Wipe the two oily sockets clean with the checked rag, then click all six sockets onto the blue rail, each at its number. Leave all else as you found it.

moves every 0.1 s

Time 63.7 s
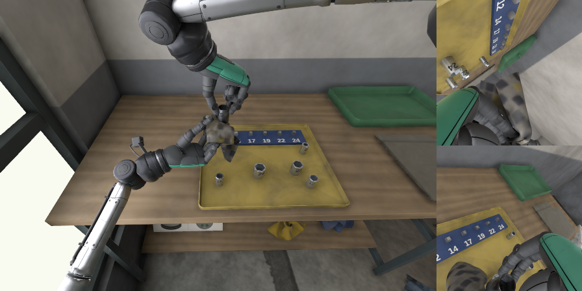C543 R502562347500600501584500554018t516529624i524562625m506562625r490543556l478542551e555500297 L496572347562426527432433471000t513463625i519449626m503451625r488453622l472451609e430603242 E499539

R499500499500452500500 L503497502500508500500
R499500499500450500500e542495491 L502497502500508500500
R499500499500450500500 L502496503500507499500
R498501499501450500500 L502496503500507499500
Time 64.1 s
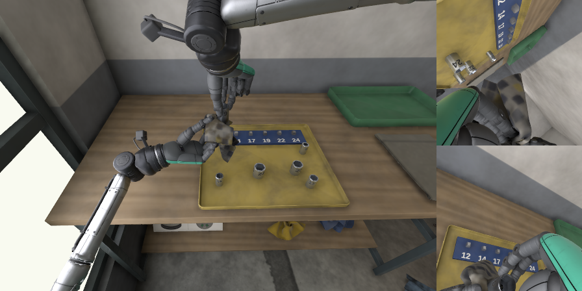C543 R502562347501600500529500596018t516529624i524562625m506562625r490543556l478542551e572498294 L497572347564426520429433478000t513463625i519449626m503451625r488453622l472451609e429602248 E499539

R498501498501450501500e544512490 L502497503500508500500
R499501498500450501500t502523492i497485495 L502497502500508500500
R499501498500449500500e536519491 L502496502500508499500
R499501498500450500500 L502497503500508499500
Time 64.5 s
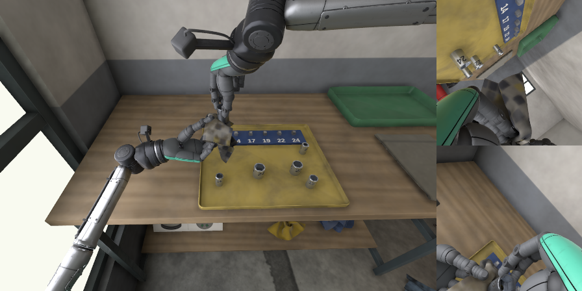C543 R502562347501600500467500594018t516529624i524562626m506562625r490543556l478542551e588504290 L497572348566426514427433486000t513463625i519449626m503451625r488453622l472451609e429600253 E499539

R499501499500451501500 L502497503501508500500
R500502499500452501500 L502497503501508500500
R500501499501452501500e505527506 L502496503500508499500
R500502499500453501500 L502496502500507499500
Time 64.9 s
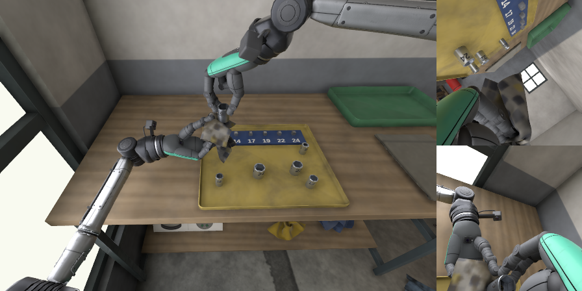C543 R501562347501600501410500543018t516528624i524561625m506561625r490543556l478542551e594514291 L497572348567426505426433495000t513463625i519449626m503451625r488453622l472451609e429597259 E499539

R499502499500452500500 L502496502500507500500
R499502498500451500500t502525491i498487495m500490496e477522518 L502496502500508500500
R499502498500450501500 L502496502500508500500
R499502498499452501500 L503496501500508499500
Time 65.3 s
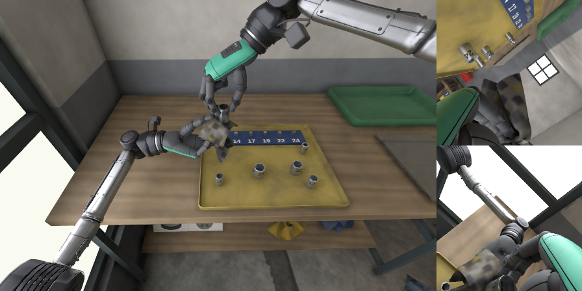C543 R501562346500600501403500475018t516528624i524560625m506561625r490543556l478542551e586523297 L497572349568426498426432503000t513463625i519449626m503451625r488453622l472451609e429595265 E499539

R499502498499461500500e464505515 L503497500500506499500
R499502498500473500500 L503496500500504499500
R499502498500485500500 L503495500501503500500
hold
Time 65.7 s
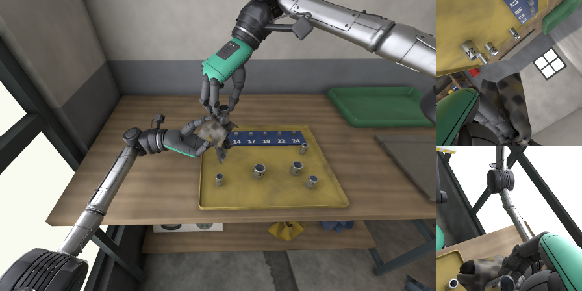C543 R501563346500600500417500445018t516527624i524560625m506560625r490543556l478542551e575525302 L498572349567426494426433507000t513463625i519449626m503451625r488453622l472451609e430593269 E499539

L502496500500500500500
hold
hold
L502496499
hold
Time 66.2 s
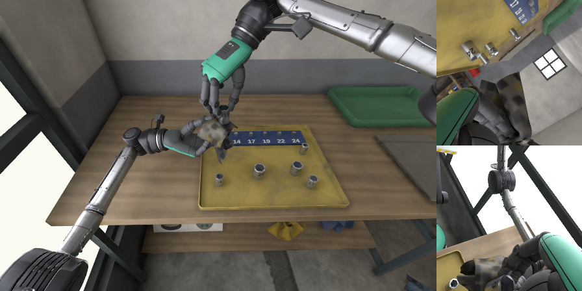C543 R501563346500600500417500444018t516527624i524560625m506560625r490543556l478542551e574525302 L498572349567426494426433507000t513463625i519449626m503451625r488453622l472451609e430593269 E499539

R499502500500505500500
R499502500500514500500 L503496499500498499500
R500502500500527500500 L503496498500495499500
R500501500500540501500e536493485 L504496497500493500500
